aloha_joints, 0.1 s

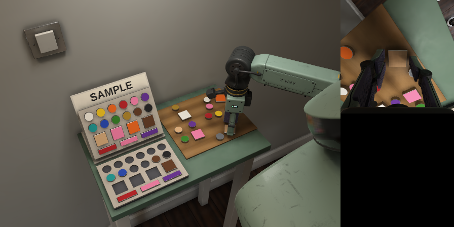R joints 87 101 -82 121 -77 91 -16, 594 -172 37, -1 0 -100, -77 63 0, 44. Torso joints 560. Base. Camera 63 354 833, 61 -35 -72, -51 -86 -1
[1.512, 1.755, -1.439, 2.112, -1.344, 1.593, -0.271, 0.37, 0.560, 0.000, 0.000, 0.000]

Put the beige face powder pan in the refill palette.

[1.515, 1.745, -1.452, 2.121, -1.364, 1.579, -0.268, 0.25, 0.560, 0.000, 0.000, 0.000]
